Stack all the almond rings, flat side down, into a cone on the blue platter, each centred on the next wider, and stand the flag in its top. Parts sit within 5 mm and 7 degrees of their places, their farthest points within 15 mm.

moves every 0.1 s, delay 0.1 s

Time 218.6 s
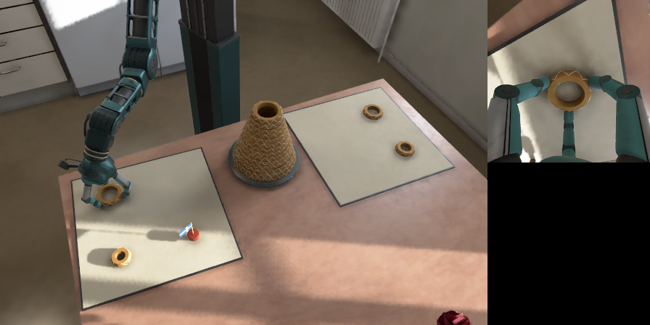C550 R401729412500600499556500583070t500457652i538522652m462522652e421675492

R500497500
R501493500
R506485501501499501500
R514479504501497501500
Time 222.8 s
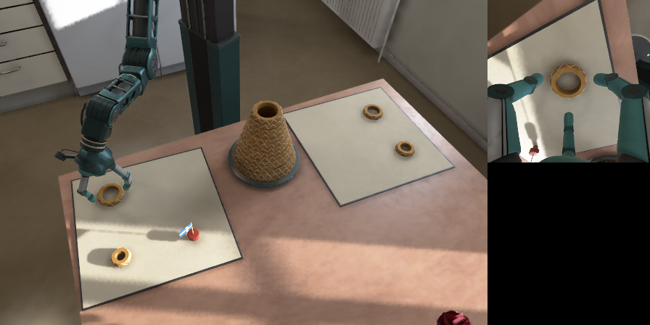C550 R402720412500600500555500583090t500446652i546527652m454527652e421674491

R502518501
R501521500
R500517500
R500509500
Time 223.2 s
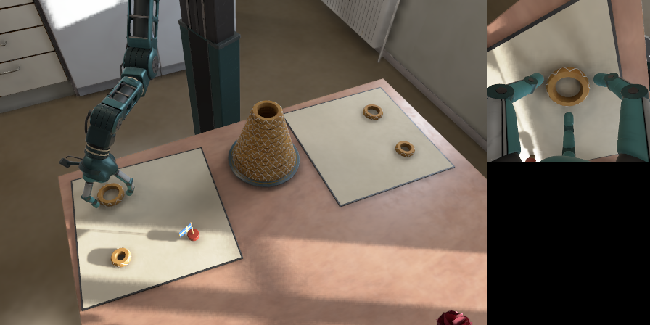C550 R403728412500600501555499583090t500446652i546527652m454527652e422675492

R500504500
hold
hold
Rt500503500i497498500m502499500
Rt500505500i495497500m504498500
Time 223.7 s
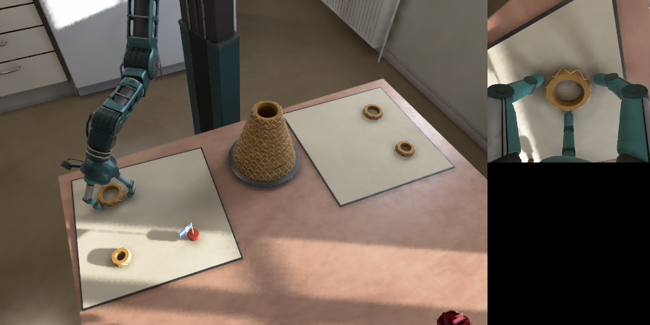C550 R403730412500600500555500583090t500446652i546527652m454527652e422675492

Rt500505500
Rt500505500i496497500m504497500
Rt500505500i496498500m504497500
Rt500505500i496498500m504498500
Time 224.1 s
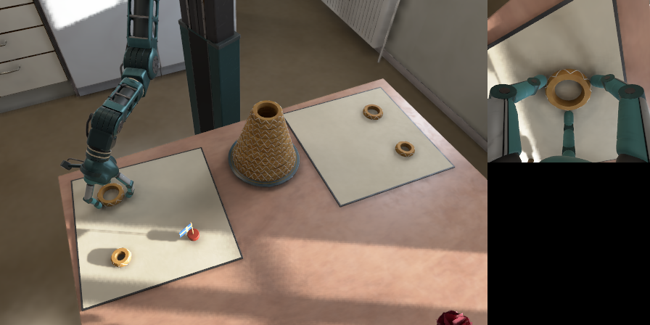C550 R403730412500600500555500583079t500452652i541524652m458524652e422675492

Rt500505500i496498500m504498500
Rt500499500i500500501m504498500
Rt500499500i501500500m504497500
Rm501500500
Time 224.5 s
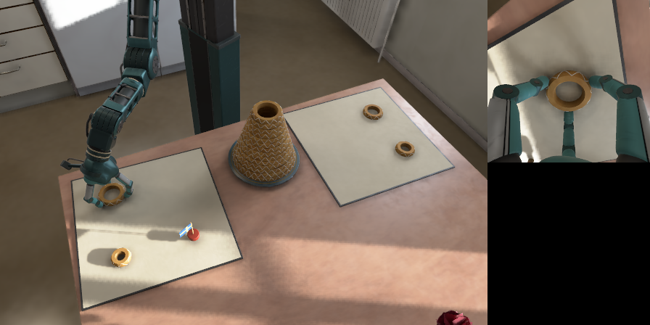C550 R403729412500600500555500583073t500455653i539523653m461522653e422675492

Rt500505499i494497499m504498499
Rt500510499i489494498m509495498
Rt500512498i485492497m513493497
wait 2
R500497500
R501493500m512493497
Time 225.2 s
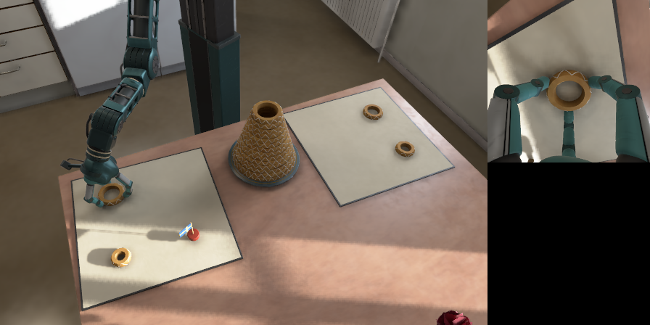C550 R403729412500600500555500583069t500457652i538522652m463521652e422675492

R505482502499499500500
R513473504500497500500
R525467508500495500500
R535465512500493500500
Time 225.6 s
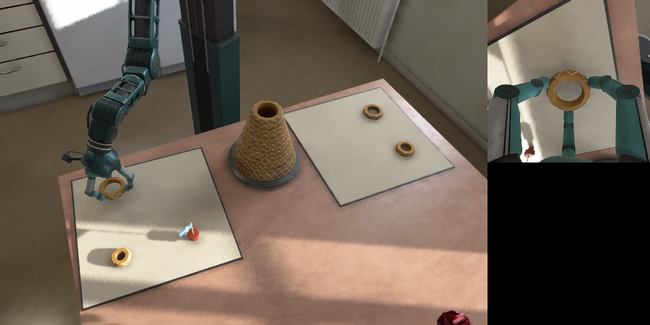C550 R406721414500600500553500585069t500457652i537522652m463521652e423675493

R542465514500492500500
R544465514501491500500
R545467514501491500500
R545468515501491500500
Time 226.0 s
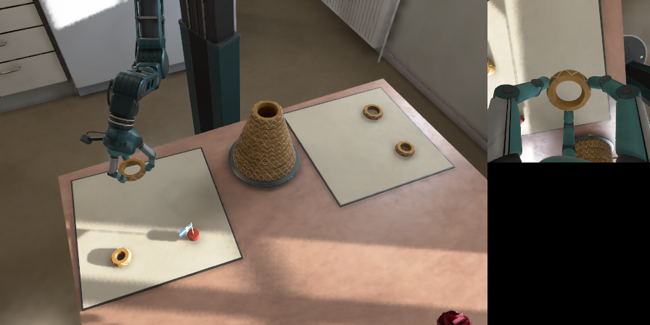C550 R424706420500600499542501591069t500457652i537522652m463521652e429677495

R545469515501490500500
R545469514501489499500
R546469514501489499500
R547469515500489500500
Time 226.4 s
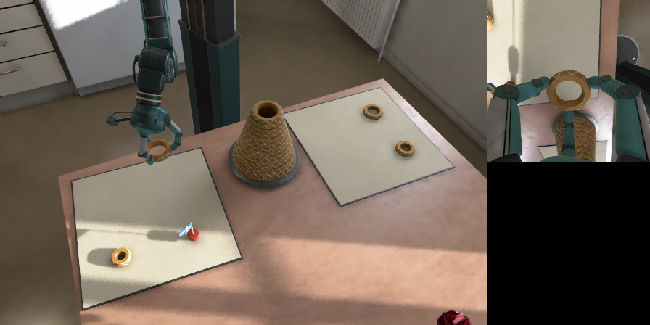C550 R443693426500600500528500596069t500457652i537522652m463521652e437676495

R548470515500489500500
R548472515501489500500i487494497
R548474516501488500500i487494497
R549477516501488499500i487494497
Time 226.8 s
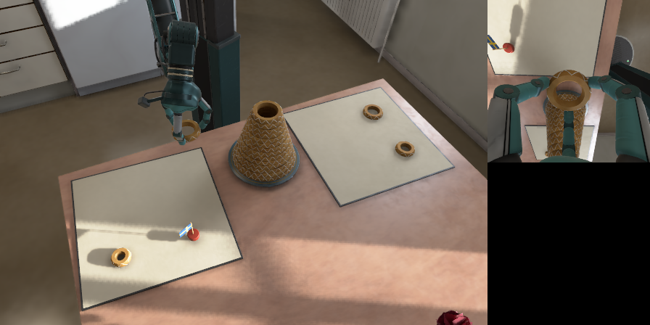C550 R464680433499600500512501599069t500457652i537522652m463521652e448672492

R551481516500488499500i487494497
R552484516500487500500i487494497
R553488517501487500500i487494497
R554490517501488499500i487494497
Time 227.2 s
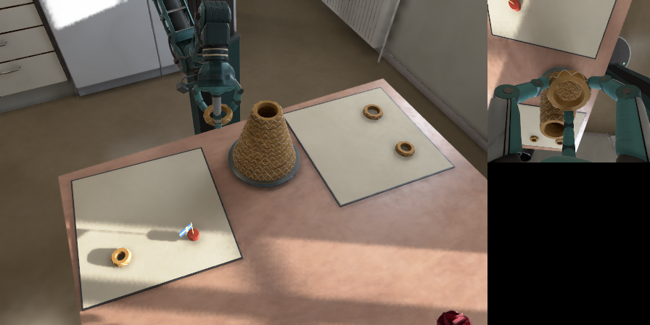C550 R485672440499600499493500600069t500457652i537522652m463521652e460667492

R553493517500488499500i487495497
R551496517500489500500i487495497
R544499515500490500500i487495497
R534500511500492499500i487495497
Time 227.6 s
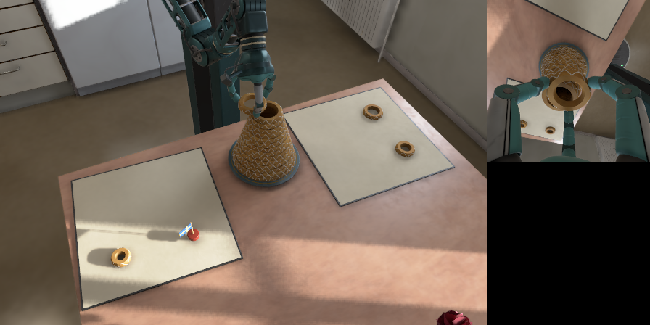C550 R508670447499600500476500597069t500457652i537522652m463521652e472662495

R521500507i487495497
R510500503500498499500i487495497
Ri487495497
R500500500i487495497
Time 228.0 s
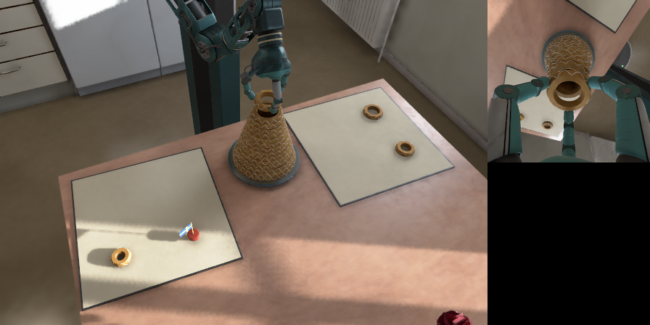C550 R516670450500600500470500595069t500457652i537522652m464521652e477660497

Ri487495497
Ri487495497
R500501500i487495497
R499507499i486495497
R498514498i486495497
R498516499i486495497
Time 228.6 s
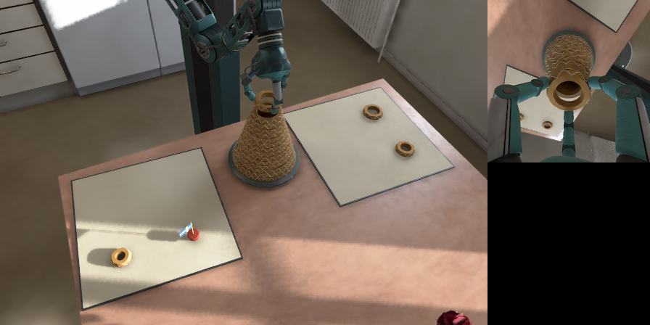C550 R516671450500600500470500595069t500457652i537522652m464521652e477661498

R499513500i486496497
R500507500i486496497
Ri486496497
Ri486496497
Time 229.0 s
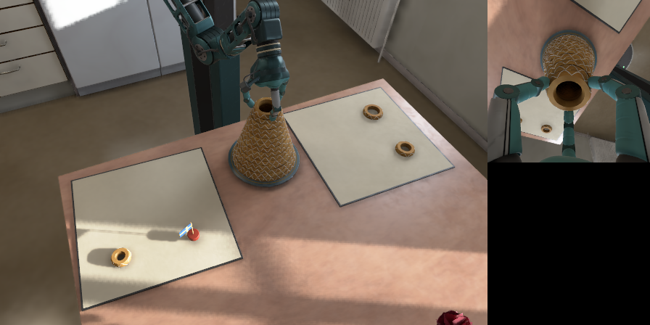C550 R515677449500600500470500595069t500457652i537522652m464521652e475664499

Ri486496497
Rt500507499i490497498m509495498
Rt500502500i496499500m503498500
Rt500499500i501500500m499500500
Rt500499500i501501500m499501500
Rt500498500i501501500m498501500
Rt500498500i502501500m498501500
Rt500495500i504502500m496503500
Rt500496500
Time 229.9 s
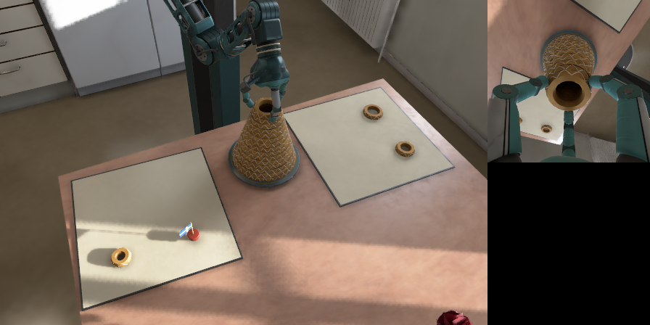C550 R515677449500600500470500595075t500454653i540523653m461523652e475664499

hold
hold
hold
R500497500
R499492500
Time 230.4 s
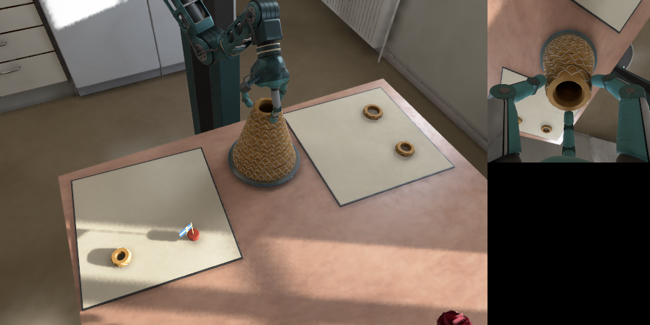C550 R515677449500600500470500595082t500450653i543525652m458524652e475664499

R496483497500501500500
R490477493500502500500
R476480483500505500500
R463488474500509500500
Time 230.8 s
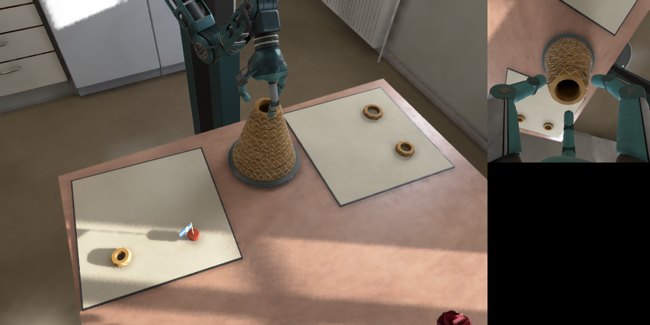C550 R512669447500600500472500596082t500450653i543525652m458524652e476661497

R455492468500511500500
R453493466500511500500
R453493467500510500500
R455493468500510501500
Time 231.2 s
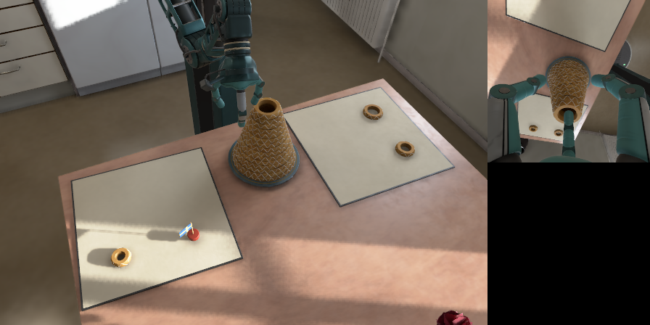C550 R494666434500600500488500599082t500450653i543525652m458524652e468659488

R461495472500509501500
R467498477500507500500
R478500485499505500500
R489501492
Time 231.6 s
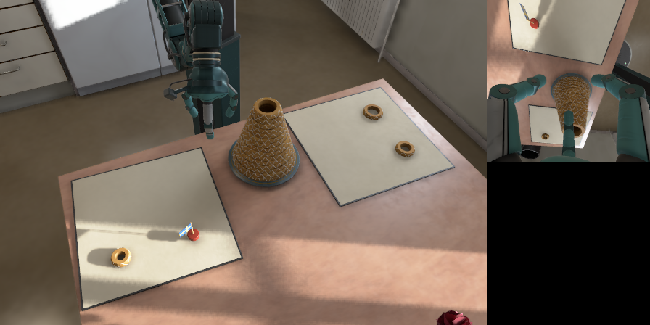C550 R478664422500600501500499600082t500450653i543525652m458524652e460656480

R497501498
hold
hold
R500500500
